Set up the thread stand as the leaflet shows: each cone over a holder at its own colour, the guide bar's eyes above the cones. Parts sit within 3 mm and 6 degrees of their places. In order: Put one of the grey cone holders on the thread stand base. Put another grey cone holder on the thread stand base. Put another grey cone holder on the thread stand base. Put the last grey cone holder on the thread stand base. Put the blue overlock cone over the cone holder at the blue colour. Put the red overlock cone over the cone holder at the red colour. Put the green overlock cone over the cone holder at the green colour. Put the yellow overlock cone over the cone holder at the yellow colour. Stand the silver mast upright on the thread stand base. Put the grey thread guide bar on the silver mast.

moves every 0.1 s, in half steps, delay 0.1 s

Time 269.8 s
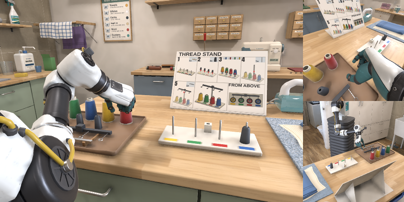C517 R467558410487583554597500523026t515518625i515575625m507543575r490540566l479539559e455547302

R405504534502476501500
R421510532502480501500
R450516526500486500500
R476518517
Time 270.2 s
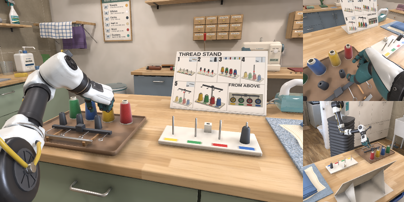C517 R449560417479583551592500538026t515518625i515575625m507543575r490540566l479539559e440548306

R491512509
R497502500502500501500
hold
hold
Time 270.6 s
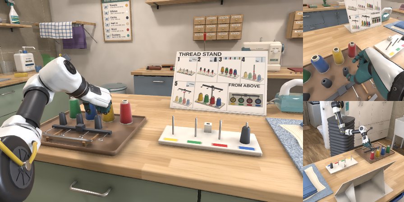C517 R447563419478583551592500540026t515518625i515575625m507543575r490540566l479539559e437548308

hold
R495510507
R492522514
R489532519
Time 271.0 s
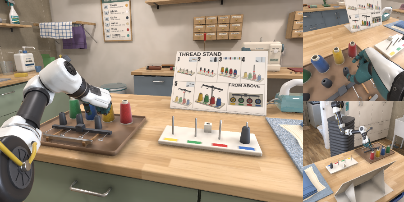C517 R447564420478583551592500540026t515518625i515575625m507543575r490540566l479539559e437548308

R489532519501500498500
R488528516
R491522513
hold
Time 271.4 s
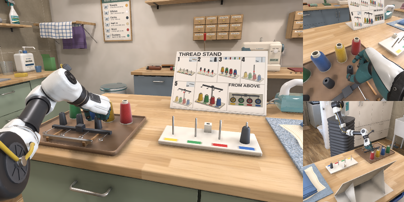C517 R445571424478583551592500540026t515518625i515575625m507543575r490540566l479539559e435547310

R497502500
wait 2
Rt500506500i500496500
hold
Rt500506500i500496500
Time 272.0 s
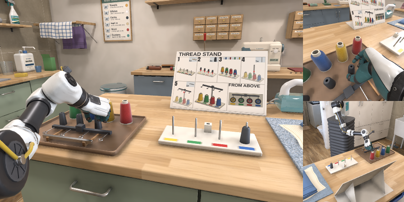C517 R445572425478583551592500540024t515519625i515574625m507543575r490540566l479539559e434547310

Rt500505500i500496500
Rt500505500i500496500
Rt500505500i500496500
Rt500505500i500496500
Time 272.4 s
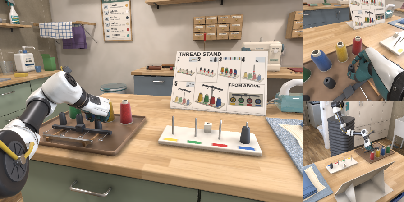C517 R445572425478583551592500540014t515527625i515569625m507543575r490540566l479539559e434547310

Rt500505500i500496500
Rt500505500i500496500
Rt500503499i500498499
Rt500508497i501492498m500500498r500500498l500500499
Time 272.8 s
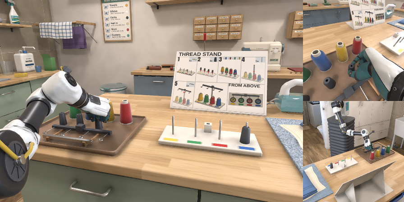C517 R445572425478583551592500540008t515531625i515566626m507543575r490540566l479539559e434547310

Rt501513495i502487496m500500497r500500497l501500497
R502486497t501514495i502486496m500500497
R505468496m500500497r500500497l501501497
R522456489500506500500t501513496m500500497r500500497
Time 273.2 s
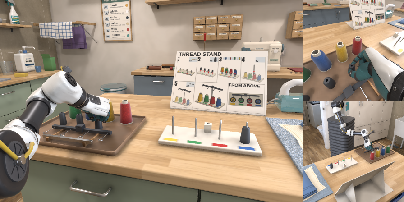C517 R445572425478583551592500540007t515533624i516565625m507543572r490540563l479539557e434547310

R551454480500514500500m500500497l500500498
R580458470500520500500m500500497r500500497l500500498
R597464466500522500500
R604468463500524500500m500500497r499500497l500501498
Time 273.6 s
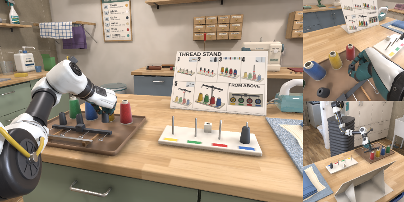C517 R454564422482583553595500532006t515533624i516565625m507543568r491540560l479539554e441546310

R604470463500524500500
R603470462500524500500m500500497r500501498l500501498
R601470464500524500500
R604470463498526499500
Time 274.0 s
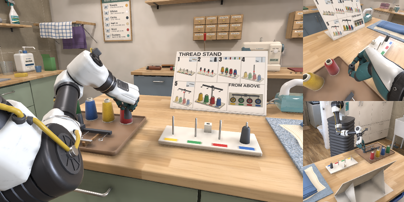C517 R476558415491583555599500516006t515533624i516565625m507544565r490540557l479541552e458544307

R601470464498526499500i502486496m500501499r499501499l500501499
R601470464501526498500
R603468465501524498500
R603468465500524500500m500501499r500502499
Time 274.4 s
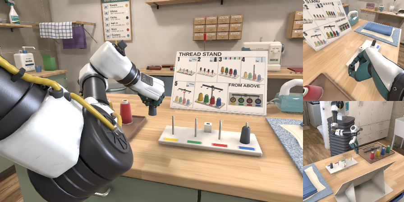C517 R498553408501583556600500498007t515533624i516565625m507544563r490542556l478542551e476537303

R603468465498526499500
R604470463498526499500
R601470464500524500500
R603470465500524500500
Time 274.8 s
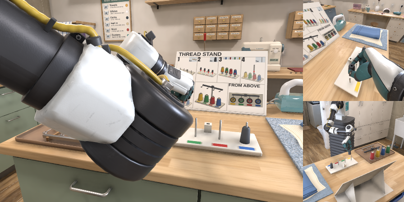C517 R520547401511583555598500481007t515533624i516565625m507545562r490543555l478542550e492524299

R600470465500526500500
R591486468498522499500
R569514475498518499500
R544534482500512500500
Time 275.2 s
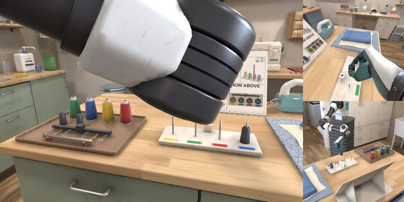C517 R542543394520583552593500464007t515533624i516565625m507545562r490543555l478542550e503508297

R519538491
R502524497
R497510498
hold
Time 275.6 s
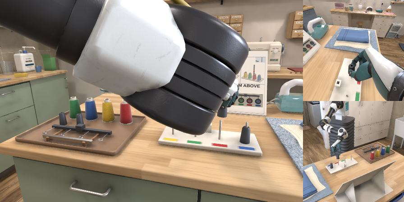C517 R548550392522583551591500459007t515533624i516565625m507545562r490543555l478542550e501512297

hold
R496502499498500499500
R493510500
R493514500
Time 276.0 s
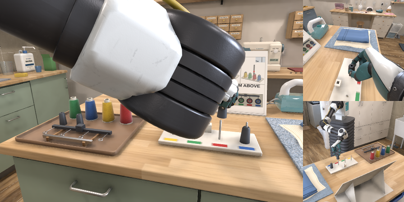C517 R548551392523583551591500460007t515533624i516565625m507545562r490543555l478542550e501513297

R496520499
R496532499
R497546498
R498556499
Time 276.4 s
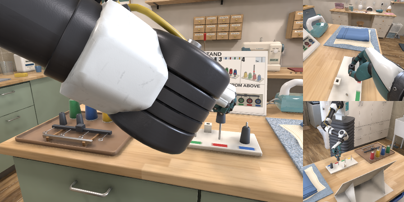C517 R547556392523583550591499460007t515533624i516565625m507545562r490543555l478542550e497518298

R498558499
R496548499
R497530498
R497512498
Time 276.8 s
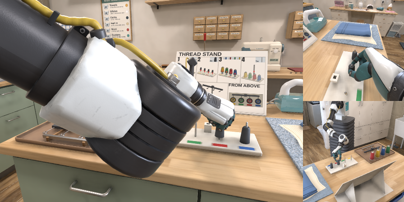C517 R547568392523583550591499460007t515533624i516565625m507545562r490543555l478542550e491525299

R497502498
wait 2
Rt501506498i501493498
Rt499500500i500499500
Rt500498500i500502500
Rt500496500i500504500
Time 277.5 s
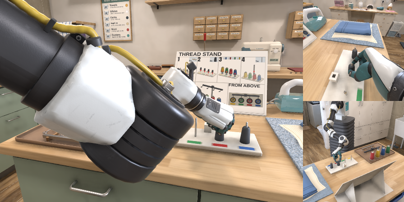C517 R547570392523583551591499460009t515531624i516566625m507545562r490543555l478542550e490526300

Rt500488500i500510500m500499503r500499502l500499501
Rt500488500i500511500m500499506r500496504l501498505
Ri500505500r500499505l500499504
Ri499500500m499500506r500499503l501498504
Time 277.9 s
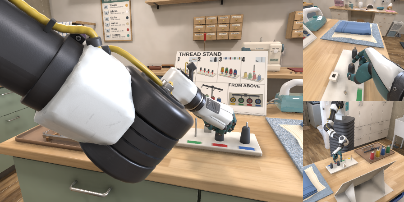C517 R547570392523583551591499460025t515520624i516576625m507544567r490541559l478540553e490526300

Rm499500506r500501504l501499504
Rm500499505r500500504l501499504
R496486495m500500502
R492470484m500500501r500500502
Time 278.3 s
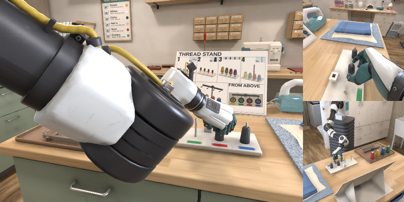C517 R547570392523583551591499460026t515518624i515575625m506543573r490541564l479539558e490526300

R477454477500498500500m500500501l500500501
R455440473500492500500r500499501
R430444485500484500500r500499501
R406462505500476500500
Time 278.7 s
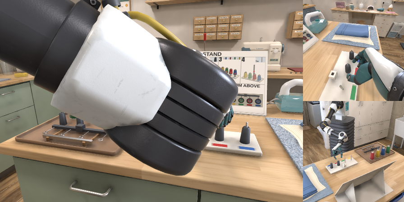C517 R541561388522583552593499463026t515518624i515575625m506543574r490541565l479539560e498519293

R392482524499472502500
R387494535499470502500
R389496539500468500500
R389500539500468500500
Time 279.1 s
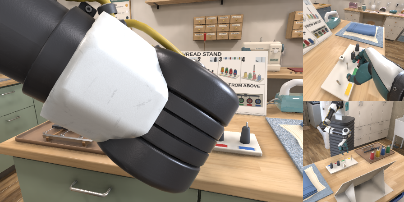C517 R519558392511583555598499481026t515518624i515575625m506543574r490540566l479539560e498521290

R392498539502468501500
R393500537502470501500
R393498537502470501500
R392498539500470500500
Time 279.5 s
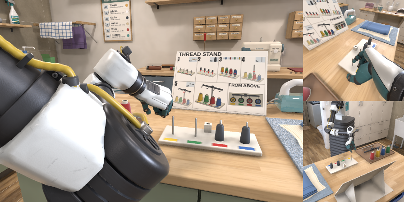C517 R497558400498583556600500503026t515518624i515575625m506543574r490540566l479539560e483534293

R392498539500468500500
R392500539502468501500
R392500539502470501500
R392500539502470501500
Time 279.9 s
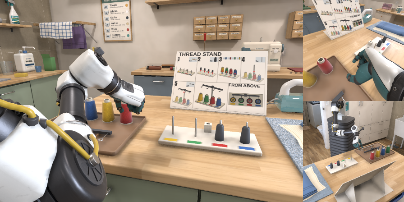C517 R475558409486583554597500525026t515518624i515575625m506543574r490540566l479539560e466544299

R393498537500470500500
R390498538500468500500
R392498539502470501500
R392498539502470501500
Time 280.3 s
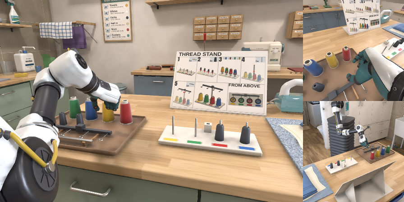C517 R452558416475583550589500545026t515518624i515575625m506543574r490540566l479539560e448548305

R400502535502472501500
R414508532502476501500
R438514525500484500500
R462516520500492500500
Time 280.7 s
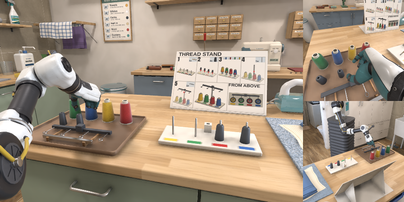C517 R433560424466583545580500560026t515518624i515575625m506543574r490540566l479539560e433547310

R482514512
hold
hold
hold
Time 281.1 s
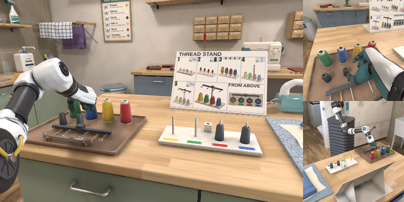C517 R430563426465583544578500562026t515518624i515575625m506543574r490540566l479539560e429546312

hold
hold
hold
R500498497
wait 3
R495508504
R490520510
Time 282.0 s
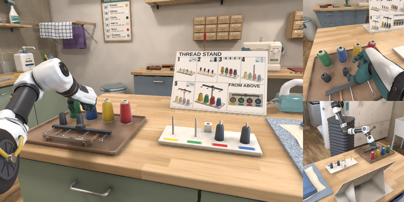C517 R430563426465583544578500562026t515518624i515575625m506543574r490540566l479539560e430546311

R484530516502498501500
R481532516
R482528515
R488520511
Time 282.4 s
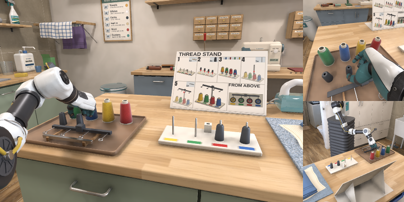C517 R427570430464582544578500563026t515518624i515575625m506543574r490540566l479539560e428545313

R494510505
hold
hold
hold
Rt500504501i500495500
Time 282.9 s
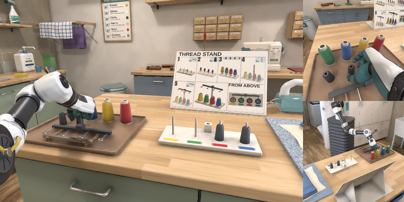C517 R426572431464582544578500563026t515518624i515575625m506543574r490540566l479539560e427545314

hold
Rt500504500i500494500
Rt500506500i500494500
Ri500494500
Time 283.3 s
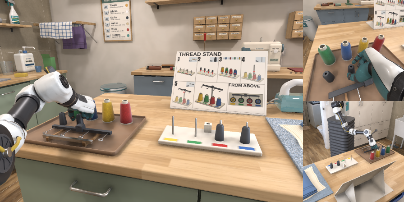C517 R426572431464582544578500563019t515522625i515570626m506543574r490540566l479539560e427545314

Rt499505500i500494500
Rt499505500i500494500
Rt500505500i501494500
Rt500502499i500497499
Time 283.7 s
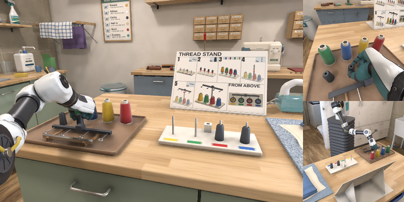C517 R426572431464582544578500563010t515528625i515563626m506543574r490540566l479539560e427545314

Rt501507498i501493498m500500499r500500499l500500499
Rt501512496i502488496m500500497r500500497l501500497
Rt501515496i502486495
R500486497i502486495m500500497r500500497l501501497
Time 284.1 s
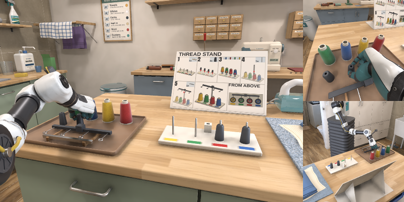C517 R426572431464582544578500563009t515529624i516562626m506544572r490540564l479539558e427545314

R505468496500502500500t501515496i502485495m500500497r500500497l501500497
R524456490500508500500t502515496m500500497l500500498
R554456479501516498500m500500497r500500497l500500498
R578464469501522498500
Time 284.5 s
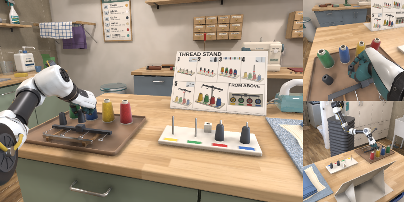C517 R430567430466582546580500560009t515529624i515561625m506544569r490540560l479539555e428545314

R594470464500526500500m500500497r500501497l500501498
R600474463500528500500
R603474462500530500500m500500497l500501498
R601474464498530499500m500500497r499501499
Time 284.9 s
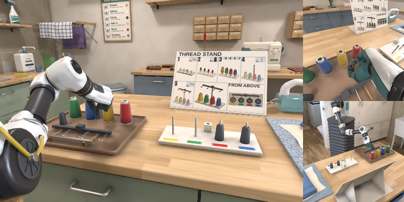C517 R450561423475582551590500544009t515529624i515561625m507544566r490541557l479540552e439546310

R601474464498530499500
R600476463500528500500
R603474462500528500500m500501499r500501499l500501499
R601474464500530500500
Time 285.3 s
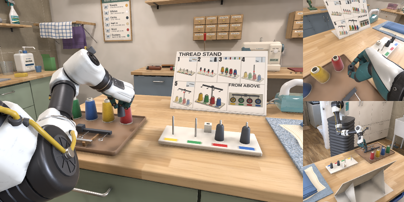C517 R471557416486582555597500525009t515529624i515561625m507544563r490542557l478541551e454545307

R603474462498530499500
R603474462498530499500
R603474462501530498500
R601474464501530498500
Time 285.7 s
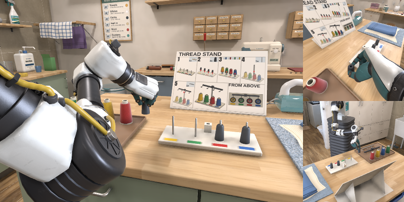C517 R493552409498582557600500504009t515529624i515561625m507545562r490542556l478542551e471539304

R600474465500528500500
R603472465498528499500
R603474465498530499500
R592482467500528500500
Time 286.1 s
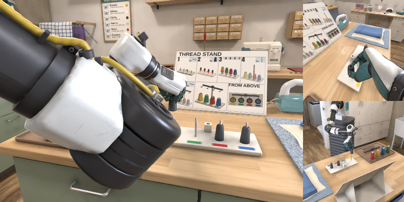C517 R515548402509582556599500484009t515529624i515561625m507545562r490542556l478542551e487528300

R580496470500524500500t501513496i502488496r500501500
R555510480500516500500t500508498i501492498
R527520490498508499500t500507498i501494498m500500501l500500501
R506518495m500500502r500500501
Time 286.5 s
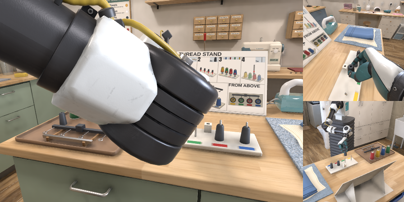C517 R530549397517582554595500469009t515529624i515562625m507545562r490543556l478542551e496520298

R498510499i501493498l501500502
Rr500499501
hold
hold
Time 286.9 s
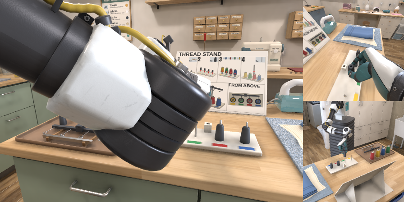C517 R531551397518582554595500469009t515529624i515562625m507545564r490542558l479542552e494521298

hold
hold
R496494499
hold
R497496500
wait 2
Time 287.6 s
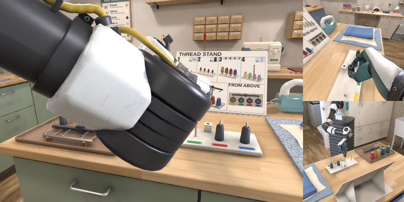C517 R530551397518582554595500469009t515529624i515562625m507545564r490542558l479542552e494522298

hold
R497502498502500501500
R496508495
R498516496
R497522498
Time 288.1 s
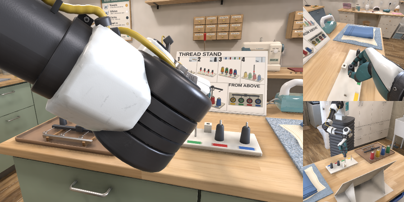C517 R530552397517582554595500469009t515529624i515562625m507545564r490542558l479542552e494522298

R496536499
R496548499
R498554499
R498556499
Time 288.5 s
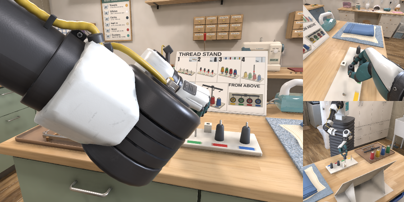C517 R530559397517582554595501469009t515529624i515563625m507545564r490542558l479542552e491526298

R498544499
R497530498
R497512498
hold
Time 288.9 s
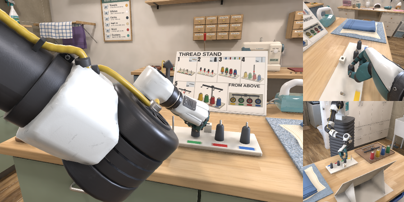C517 R530569397517582554595500469009t515529624i515562625m507545564r490542558l479542552e486531298

R498498499
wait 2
Rt501503499i501496499
Rt500499500i500499500
Rt500498500i500502500
Rt500496500i500504500
Rt500490500i500512500m500500502r500500502l500499501
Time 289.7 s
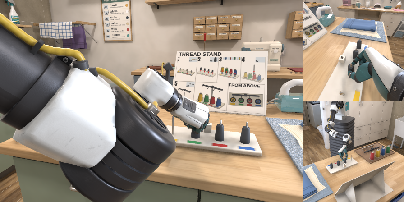C517 R530570397517582554595500469012t515527624i515563626m507545564r490542558l479542552e486531298

Ri500511500m500499505r500500503
Rt500495500m500500506r500499504l501498503
Rm500500506r500500504l501498503
Rm499499505l501498503
